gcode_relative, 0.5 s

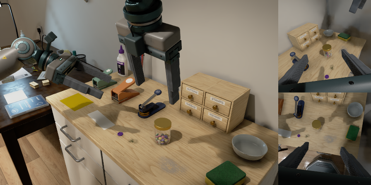R 534 6 1123, 29 10 -95, 4 -99 -9, 97. L 535 242 1044, 59 -68 -44, -75 -66 1, 103. Camera 190 -324 1371, 58 66 -48, 74 -67 -3

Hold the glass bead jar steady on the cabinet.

T1 G91 G1 X58.0 Y38.9 Z-79.2 A-2.0 B9.7 C-15.0 S90.0
T2 G91 G1 X32.0 Y-62.5 Z-84.9 A-2.6 B-3.0 C5.3 S100.0
